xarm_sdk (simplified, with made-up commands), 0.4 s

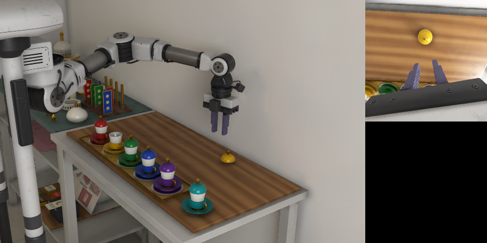R 761 -188 905, -1 0 -100, 26 -96 -1, 30. Base. Camera -272 -1380 1555, 55 75 -37, 81 -59 1
arm.set_servo_cartesian([761.1, -187.7, 904.6, -179.7, 0.5, 15.2])
arm.set_gripper_position(231)
base.move(0.0, 0.0, 0.0)

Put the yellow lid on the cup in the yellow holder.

arm.set_servo_cartesian([808.2, -182.3, 850.5, -179.7, 0.1, 15.2])
base.move(-0.2, 0.2, 0.0)
